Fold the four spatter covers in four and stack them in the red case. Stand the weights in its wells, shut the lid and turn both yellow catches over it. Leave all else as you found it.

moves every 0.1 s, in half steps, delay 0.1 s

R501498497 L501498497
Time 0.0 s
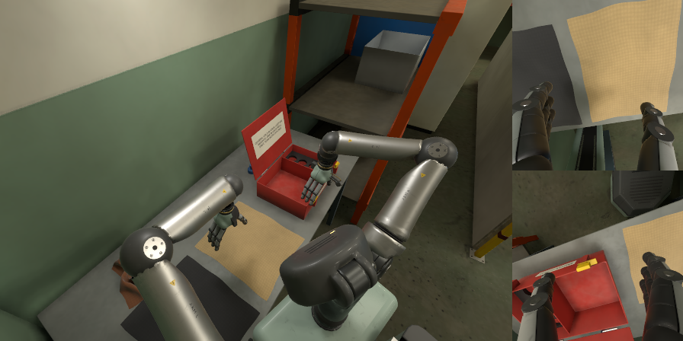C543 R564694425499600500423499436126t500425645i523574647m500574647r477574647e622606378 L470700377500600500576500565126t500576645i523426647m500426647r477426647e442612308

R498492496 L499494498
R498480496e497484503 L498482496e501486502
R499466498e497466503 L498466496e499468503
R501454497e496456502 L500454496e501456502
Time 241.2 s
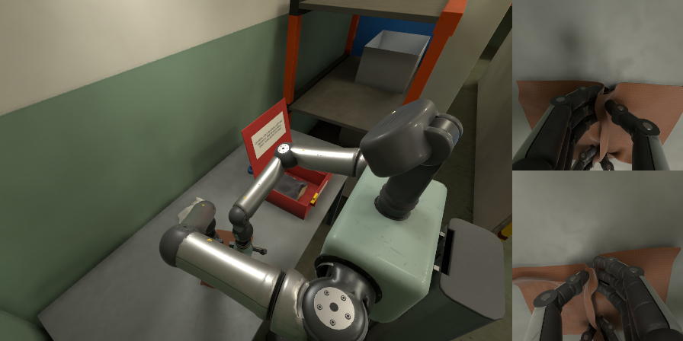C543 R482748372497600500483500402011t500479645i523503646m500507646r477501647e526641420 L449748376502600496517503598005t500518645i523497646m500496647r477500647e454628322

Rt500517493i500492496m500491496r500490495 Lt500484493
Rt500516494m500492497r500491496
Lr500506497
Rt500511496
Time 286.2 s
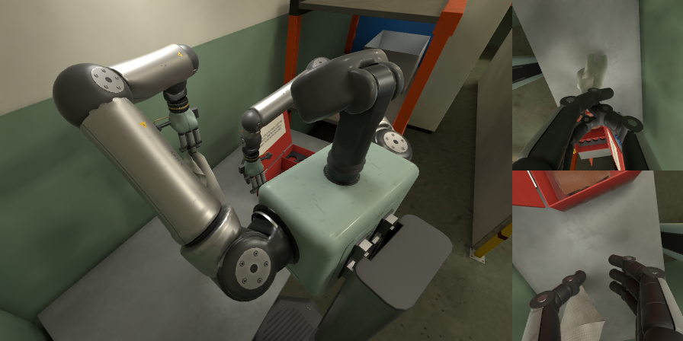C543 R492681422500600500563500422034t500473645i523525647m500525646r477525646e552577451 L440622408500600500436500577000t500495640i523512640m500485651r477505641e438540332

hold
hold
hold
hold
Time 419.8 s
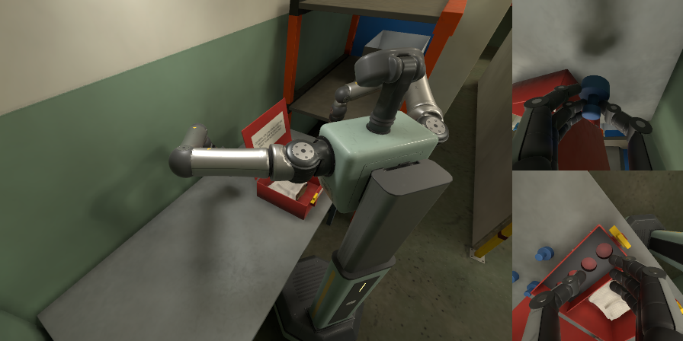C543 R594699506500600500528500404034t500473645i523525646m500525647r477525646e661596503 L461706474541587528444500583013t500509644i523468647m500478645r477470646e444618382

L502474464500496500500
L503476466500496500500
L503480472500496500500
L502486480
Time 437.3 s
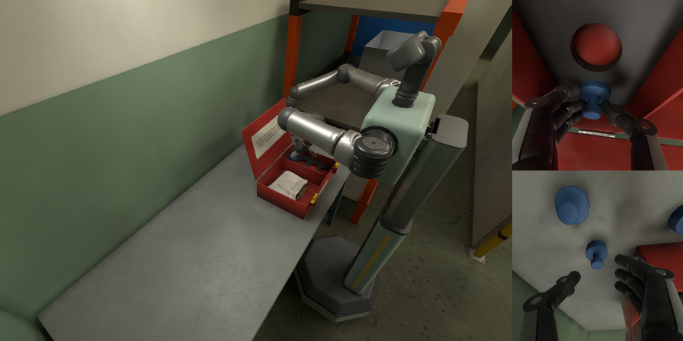C543 R537728569478593470581500441051t500465645i523534646m500534646r477534646e617623568 L550729527462586534441506419023t500514642i523468647m500473644r477470646e532627460

L500500496t500509500m500493501
Lt500507502
hold
Lt500502502m500499500
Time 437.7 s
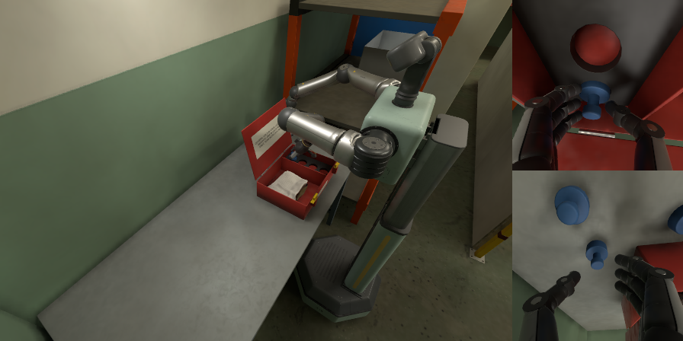C543 R537728569478593470581500441051t500465645i523534646m500534646r477534646e617623568 L550729527462586534441506419038t500522643i523468647m500467645r477470646e532627460

Lt500500501
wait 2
R501500497 L503488497
R500502496 L506474493
R499504494 L511460489
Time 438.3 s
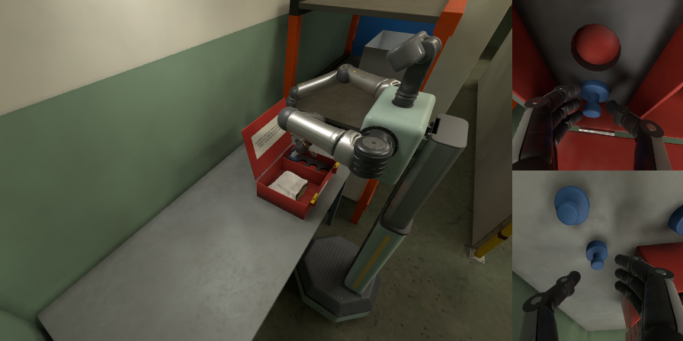C543 R537729569478593470581500441051t500465645i523534646m500534646r477534646e616623568 L550727526462586534441506419038t500522644i523468647m500467645r477470646e531625460

R498506494 L515450485498502501500t500502501m500501501
R498506494 L516446480496504500500
R499506494 L518444475496506500500t500502501e496458495
R499508494 L518446466493510499500e498438494
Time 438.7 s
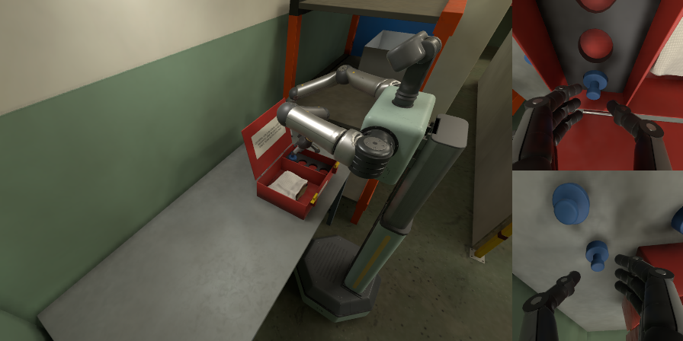C543 R536730568478593470581500441051t500465645i523534646m500534646r477534646e616625567 L553716523464587533439505421038t500523644i523469647m500467646r477470646e530618459

R500508496 L518448462492512497500e495430489
R498506496 L518448462492514497500e499426487
R499508494 L517452458490514498500t500501500e497438484
R498504494 L513454460490514498500e488454477
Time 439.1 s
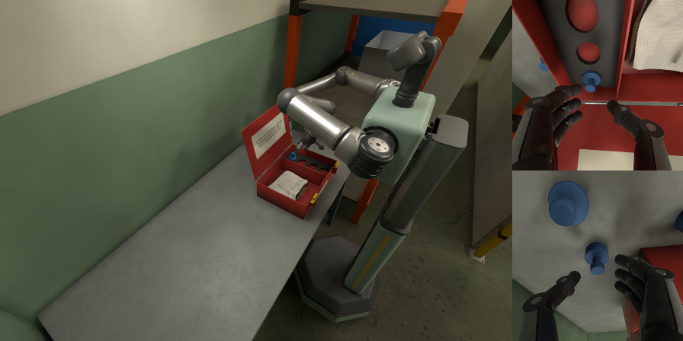C543 R536732568478593470581500441051t500465645i523534646m500534646r477534646e614626567 L557705515469590531431501427039t500524645i523469647m500467646r477470646e530602456

R499506494 L506460458490516496500e473480468
R500506496 L494472455490522496500
R498506496 L484484452490528498500
R498506494 L479492450488530498500
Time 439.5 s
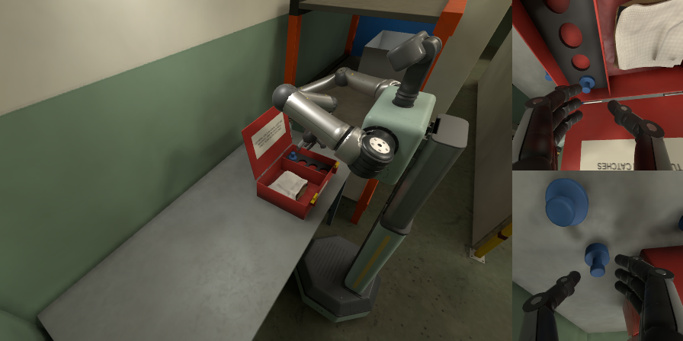C543 R535734568478593470581500441051t500465645i523534646m500534646r477534646e614627566 L557699505476593529420498440039t500524645i523469647m500467646r477470646e522598447

R499504494 L477494451488530498500
R500504496 L475494452488530498500
R500504496 L477494451488530498500
R500504496 L477494451488528498500
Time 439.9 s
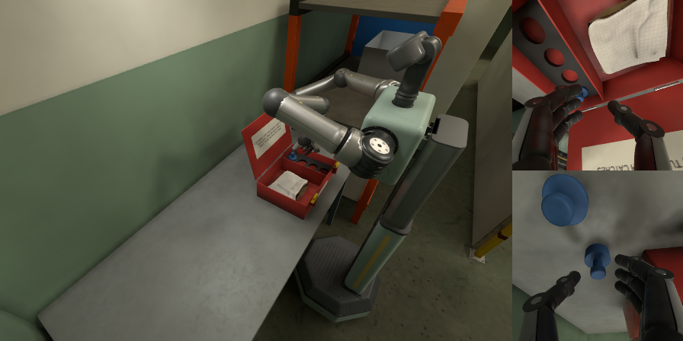C543 R535736567478593470581500441051t500465645i523534646m500534646r477534646e613628566 L552698495483595526408495460039t500524645i523469647m500467646r477470646e514597435

R500504496 L477494451488528498500
R500504496 L475494452488530498500
R498504496 L474494450488530498500e480490443
R498506496 L474494450488530498500
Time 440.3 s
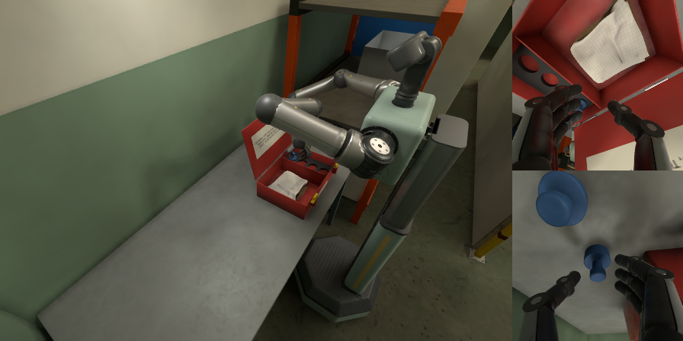C543 R534737567478593470581500441051t500465645i523534646m500534646r477534646e613629565 L546697485490597520402493482039t500524645i523469647m500467646r477470646e509595422

R500506496 L477494451488530498500
R500504496 L477494451488530498500
R499504494 L478494453488530498500
R499504494 L478494453489530500500
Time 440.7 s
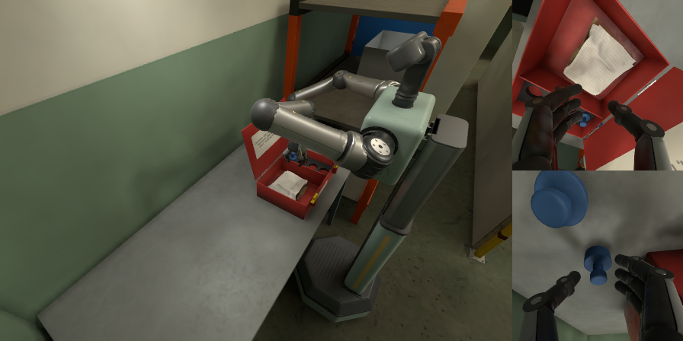C543 R534739566478593470581500441051t500465645i523534646m500534646r477534646e612630565 L541696474495599514400494506039t500524645i523469647m500467646r477470646e505594411

R498504496 L475494452489530500500
R499504498 L475494452488528498500e495490458
R500506496 L478494453488528498500
R500506496 L479494457488528498500
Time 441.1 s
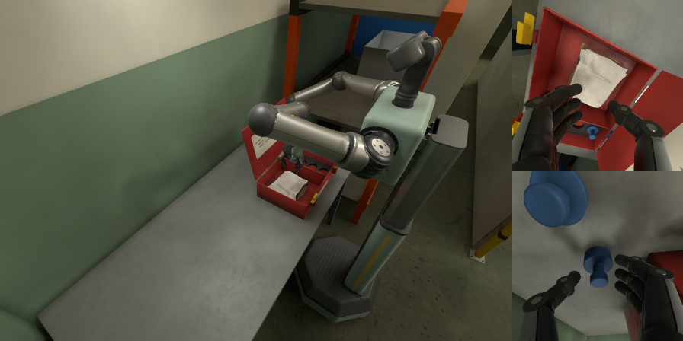C543 R533740566478593470581500441051t500465645i523534646m500534646r477534646e611631564 L536695464498600506404496528039t500524645i523469647m500467646r477470646e504592402

R501504497 L480496458490526498500
R501502497 L484496468493520499500
R503502497 L490496476494514501500
L496498486496508502500
